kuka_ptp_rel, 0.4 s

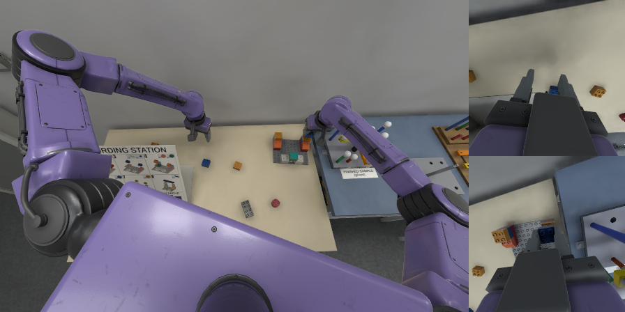R joints 63 28 104 72 -96 -83 51, 623 -137 106, 24 7 -97, 30 -96 0, 30. L joints 110 48 30 104 -71 -52 64, 454 299 81, 0 0 -100, 6 -100 0, 51. Torso joints 824. Base. Head 20 64. Camera 108 21 758, 41 15 -90, 34 -94 0

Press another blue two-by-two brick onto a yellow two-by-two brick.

R: PTP_REL {A1 -0.13, A2 0.02, A3 -0.10, A4 -0.38, A5 -0.01, A6 0.65, A7 -0.42}
R: GRIP(20.3)
L: PTP_REL {A1 -0.01, A2 -0.05, A3 0.02, A4 -0.02, A5 0.03, A6 -0.02, A7 0.02}
